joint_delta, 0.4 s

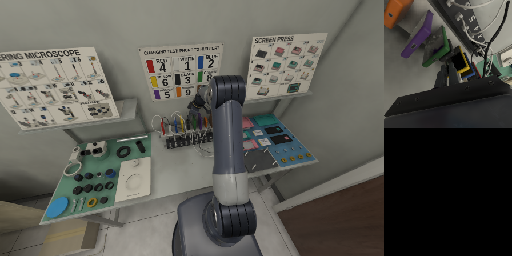R joints 6 50 67 28 58 -86, 643 24 167, 18 38 -91, -91 42 0, 7. Torso joints 538. Base. Head -12 48. Camera 19 137 762, 65 -14 -74, -21 -98 0

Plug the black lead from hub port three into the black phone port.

R501515505506483489493 B500500500 E500500
